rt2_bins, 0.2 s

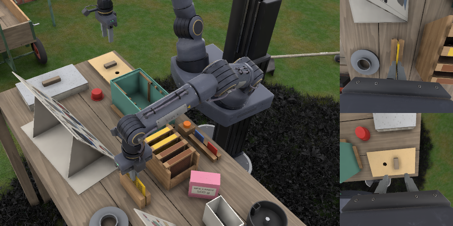R 408 -337 183, 0 0 -100, 11 -99 0, 45. L 627 343 105, 0 0 -100, -99 -11 0, 3. Base. Camera 903 936 1049, -40 -59 -71, -85 52 4

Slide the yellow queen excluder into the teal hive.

0 128 128 128 128 128 128 152 128 128 134 128 128 128 255 128 128 128
